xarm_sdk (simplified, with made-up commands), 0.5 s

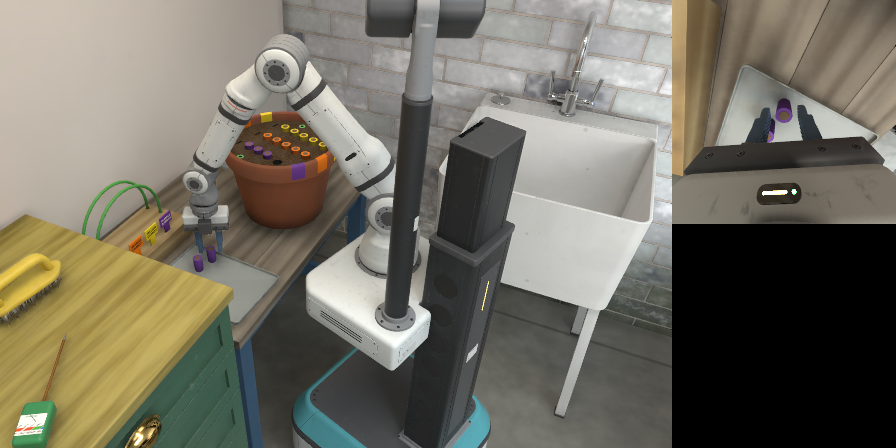R 460 242 50, 1 0 -100, -69 -73 -1, 38. Base. Camera -576 920 1046, 52 -60 -61, -75 -67 1
arm.set_servo_cartesian([460.4, 241.9, 50.0, -179.6, -0.1, -43.5])
arm.set_gripper_position(295)
base.move(0.0, 0.0, 0.0)

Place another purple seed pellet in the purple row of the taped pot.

arm.set_servo_cartesian([460.5, 241.9, 53.5, -179.6, -0.1, -43.5])
arm.set_gripper_position(102)
